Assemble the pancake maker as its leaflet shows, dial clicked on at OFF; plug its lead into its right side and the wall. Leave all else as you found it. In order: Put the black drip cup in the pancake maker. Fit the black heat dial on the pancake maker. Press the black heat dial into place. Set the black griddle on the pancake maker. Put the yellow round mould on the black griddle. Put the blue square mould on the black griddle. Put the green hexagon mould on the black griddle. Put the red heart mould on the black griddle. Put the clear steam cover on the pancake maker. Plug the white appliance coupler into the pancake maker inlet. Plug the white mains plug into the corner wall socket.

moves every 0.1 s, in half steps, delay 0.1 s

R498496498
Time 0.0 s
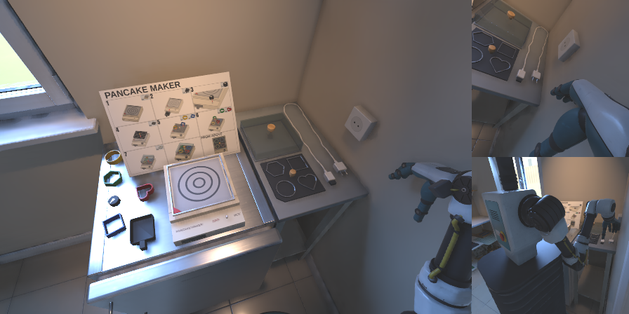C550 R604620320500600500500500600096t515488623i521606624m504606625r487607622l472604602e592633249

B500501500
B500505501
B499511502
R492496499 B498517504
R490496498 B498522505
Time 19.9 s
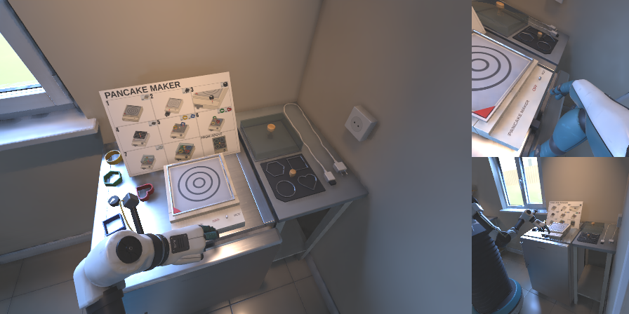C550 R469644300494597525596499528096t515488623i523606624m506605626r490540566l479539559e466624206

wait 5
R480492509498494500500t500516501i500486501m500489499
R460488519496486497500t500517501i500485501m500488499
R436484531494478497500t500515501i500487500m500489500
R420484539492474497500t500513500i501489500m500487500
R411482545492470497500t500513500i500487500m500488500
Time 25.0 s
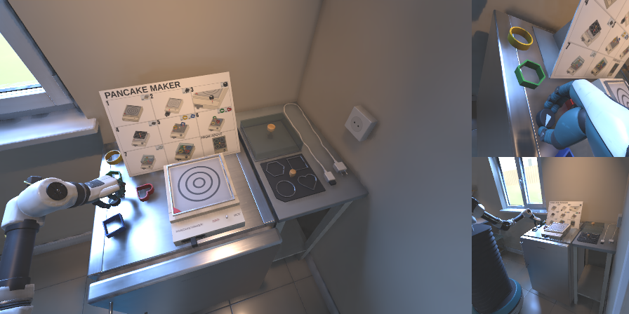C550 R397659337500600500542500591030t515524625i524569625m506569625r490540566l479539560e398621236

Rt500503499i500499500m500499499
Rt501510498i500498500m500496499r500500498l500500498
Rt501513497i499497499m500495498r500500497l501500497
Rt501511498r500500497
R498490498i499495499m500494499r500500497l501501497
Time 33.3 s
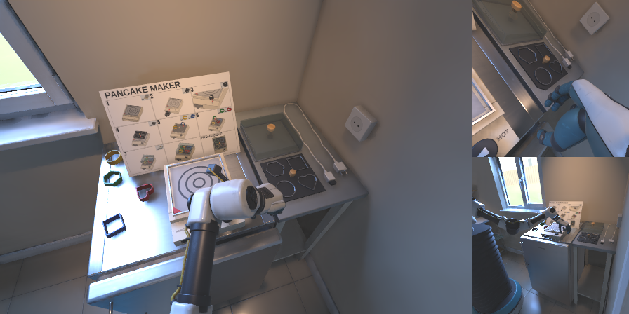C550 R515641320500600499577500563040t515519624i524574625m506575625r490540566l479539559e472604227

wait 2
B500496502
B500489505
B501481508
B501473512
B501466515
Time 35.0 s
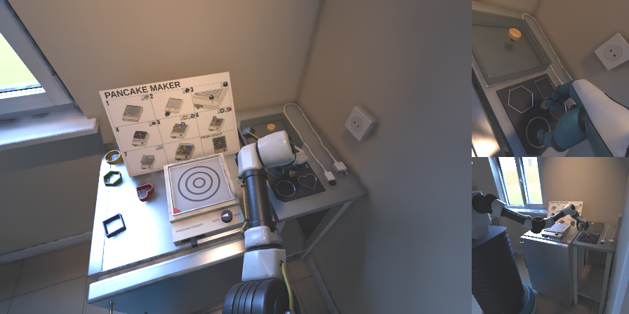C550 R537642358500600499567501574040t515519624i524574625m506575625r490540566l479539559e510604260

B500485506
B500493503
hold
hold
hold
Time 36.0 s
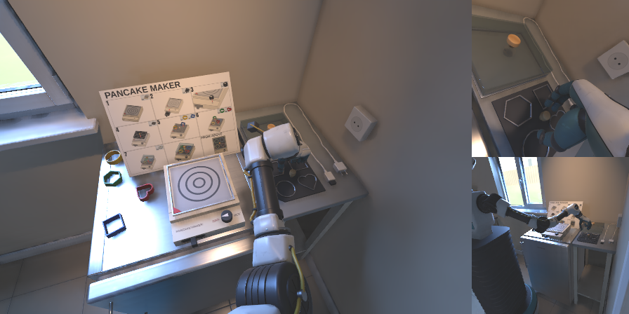C550 R539641361500600499566501575040t515519624i524574625m506575625r490540566l479539559e512604263

hold
hold
R510506500500492500500
R520516502500484500500
R530524503502478500500
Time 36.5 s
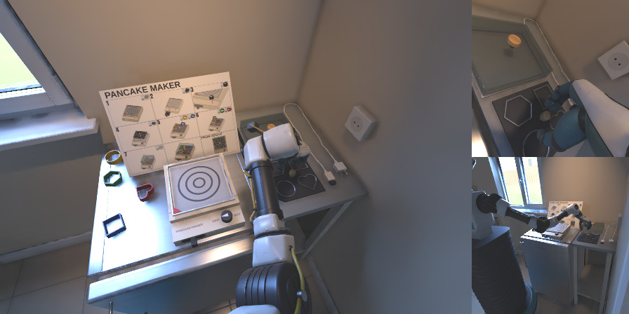C550 R540642362500600499564501577040t515519624i524574625m506575625r490540566l479539559e512604263

R534526504502474500500
R532522504502476500500
R524516504502482500500
R512508502
hold
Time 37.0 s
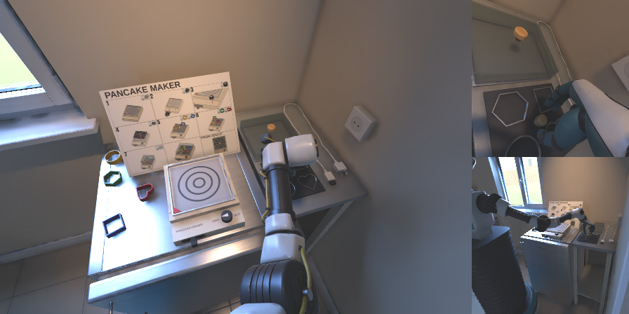C550 R548649363500600500548500588040t515519624i524574625m506575625r490540566l479539559e514601263

R497496495500500498500
hold
hold
R498508498
R498522498500498500500
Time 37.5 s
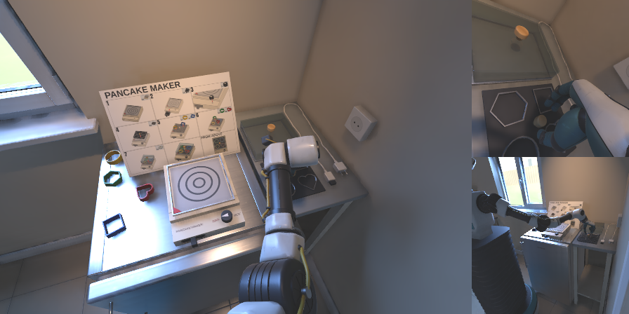C550 R548649364500600500547500588040t515519624i524574625m506575625r490540566l479539559e513602264

R496530497
R499526496
R499516496
hold
hold
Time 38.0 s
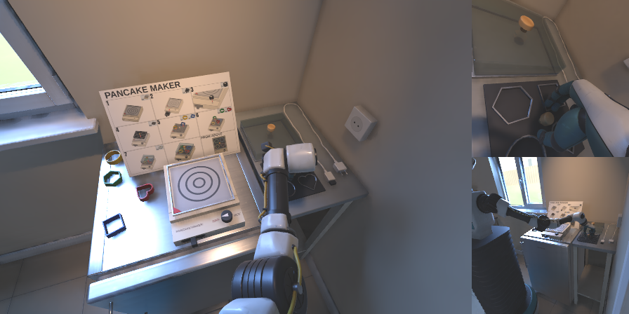C550 R548656364500600500546500589040t515519624i524574625m506575625r490540566l479539559e510603265

hold
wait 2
R497494495
hold
hold
R499494494
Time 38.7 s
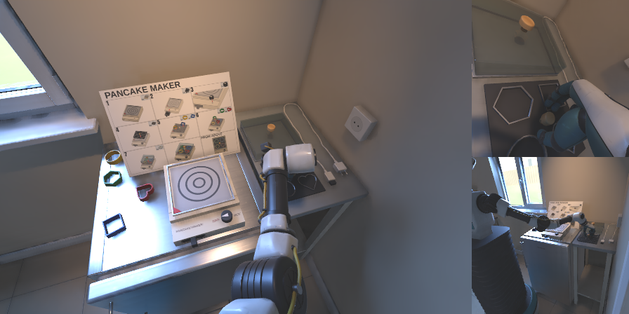C550 R548656364500600500546500589040t515519624i524574625m506575625r490540566l479539559e510603265

hold
hold
Rt500505500i500495500m500495500
hold
Rt500505500i500495500m500495500
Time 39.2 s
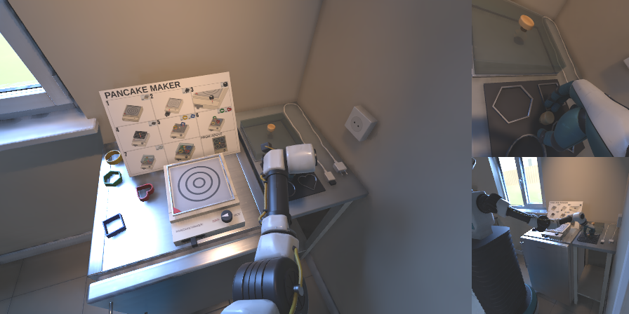C550 R548656363500600500546500589035t515522624i524572625m506572625r490540566l479539559e511603265

Rt500504500i500495500m500495500
Rt500504500i500495500m500495500
Rt500504500i500494500m500495500
Rt500504500i500494500m500495500
Rt500505500i500494500m500495500
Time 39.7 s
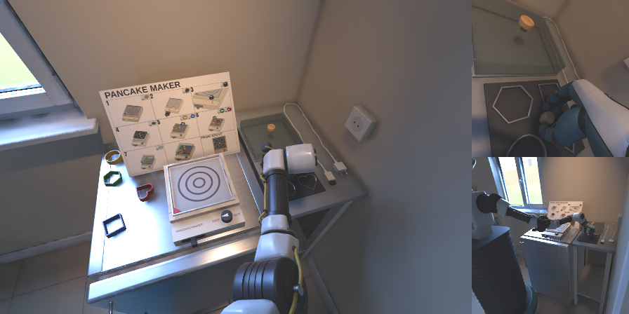C550 R548656363500600500546500589021t515528624i524563626m506564625r490540566l479539559e511603265

Rt500504500i500494500m500495500
Rt499500500i499499500m500497500
Rt501510497i498494498m500495498r500500499l500500499
Rt502521493i498489496m500491495r500500497l501500497
Rt503529488i498485494m499487493
Rr500500497l501501497
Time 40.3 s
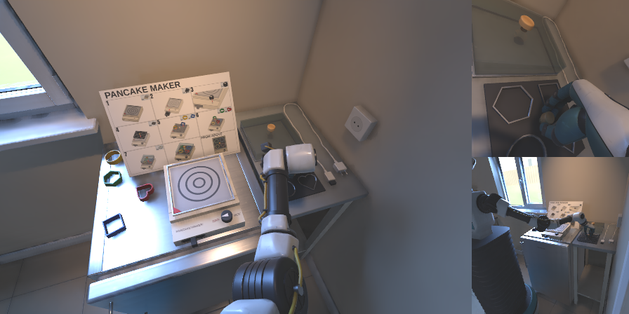C550 R548656364500600500546500589014t515531624i524560626m506560625r490540564l479539557e511603265

R498490498t503528489i497485494m499487494r500500497
R498482498m500487494r500500497l500500498
R494468497r500500497l500500498
R487450494498500500500
R470434487496500501500i496485494r500501497l500501498
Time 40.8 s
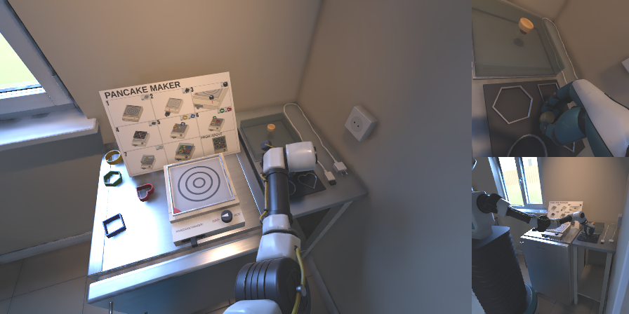C550 R547654364500600499546500589012t515532624i525559626m505559625r490540560l479540554e512603264

R449420477494500501500
R426422473494500499500
R411428472r500501499l500501499
R401440474498500498500
R396450478499500496500
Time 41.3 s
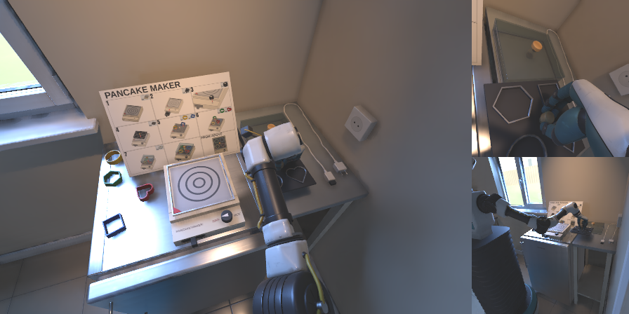C550 R531637358501600496546503589012t515532624i524559626m505559625r490541557l478541552e519602258

R390460479501498496500r499501499l500501499
R386466478501498496500
R384472476
R384478476500500498500
R387484474501500496500
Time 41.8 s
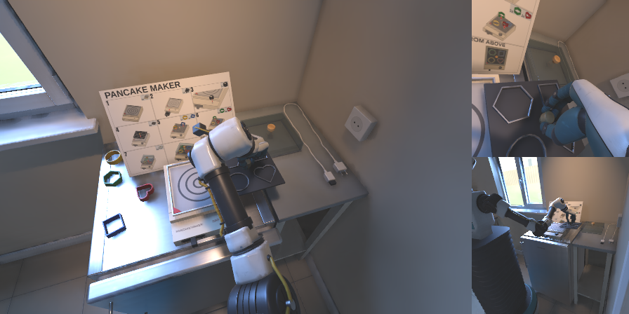C550 R501629352505600496546501589012t515532624i524559626m505559625r490542556l478542551e504614260

R385490474499500496500
R389496474
R397502476498502498500
R419510478
R444520484500500498500
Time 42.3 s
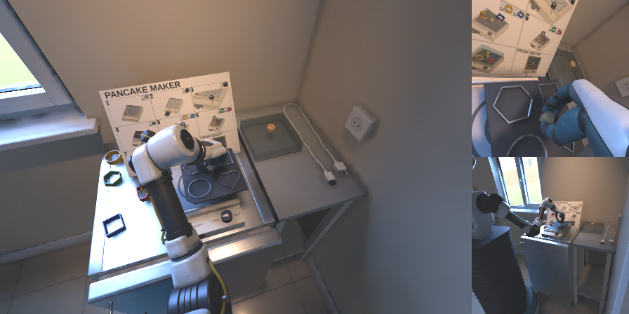C550 R476630347507600496547500589012t515532624i524559626m505559625r490542556l478542551e481623261

R471518491
R489508494
R498498498
hold
hold
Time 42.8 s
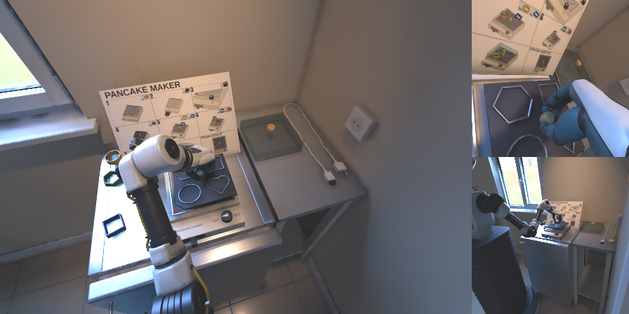C550 R471634346508600496546500589012t515532624i524559626m505559625r490542556l478542551e473627258

hold
hold
R497504495500500498500
R494514497501500496500
R486512502
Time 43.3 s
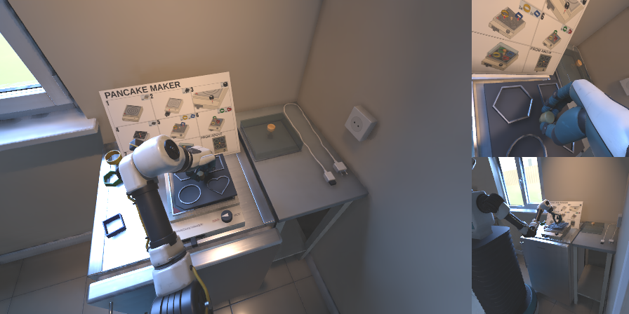C550 R471636345509599496546499589012t515532624i524559626m505559625r490542556l478542551e472627258

R476500508
R476494510502500500500
R479496506
R492500501503500505500
R501506496505500509500
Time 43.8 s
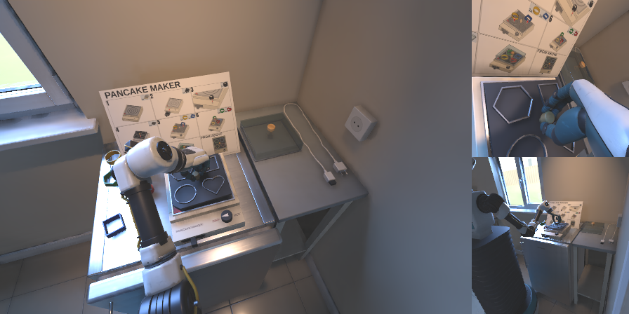C550 R467638348510599497547499588012t515532624i524559626m505559625r490542556l478542551e467627258

R505510495506500511500
R505508493506498511500
Rt503527489i497484493m500488494r500501500
R501496494502500502500
hold
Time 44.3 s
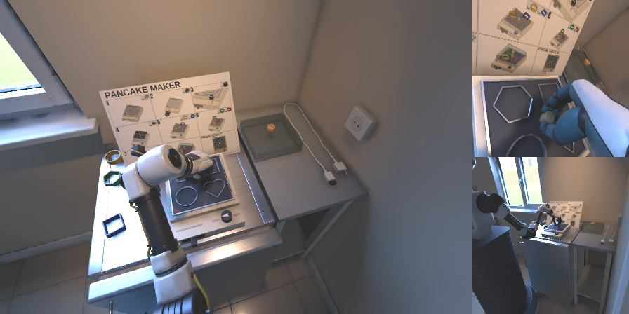C550 R468641347502600500546499589012t515532624i525559625m505559625r490543556l478542551e473629255

hold
R498492498
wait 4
R498494498t501514495i497492497m500494497
Rt501500500i500499500m500499500
R498492498t500498500i500502500m500502500
R498490498t500496500i501504500m500504500
R498482498t500491500i500511500m500510500r500499502l500499501
